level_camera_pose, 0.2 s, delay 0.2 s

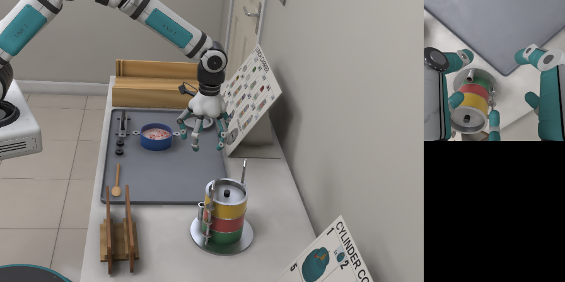R 52 781 1256, 0 100 0, 100 0 -8, 98, tips 0 -57 147, 53 -17 147, 33 46 147, -33 46 147, -54 -18 147. Base. Camera 997, 5 53 85, 100 -9 0
R513695564500600500600500492098t500500500i500500500m500500500r500500500l500500500 B500500500

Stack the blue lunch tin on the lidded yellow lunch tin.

R503703586500600500599500487132t500482500i518494500m511515500r489515500l482495500
